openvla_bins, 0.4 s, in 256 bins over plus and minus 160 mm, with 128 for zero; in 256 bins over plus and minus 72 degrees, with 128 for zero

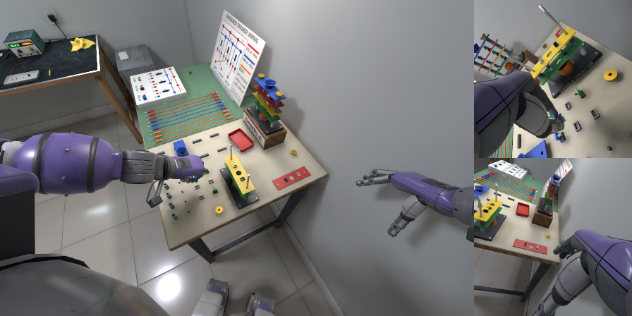R 322 108 419, -17 59 79, -16 -80 57, 96, tips 15 -12 123, 21 106 124, 4 106 125, -13 107 122. L -141 66 608, -10 38 92, -89 37 -25, 2, tips 18 -35 124, 16 -59 125, 6 -45 62, -10 -43 55. Base. Camera 606, 0 -58 -82

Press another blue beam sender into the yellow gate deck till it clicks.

128 128 128 128 128 128 255 128 128 128 128 128 128 128 128 128 128 128 128 126 141 145 128 128 128 1 128 128 128 128 128 128 128 128 128 128 128 128 128 128 128
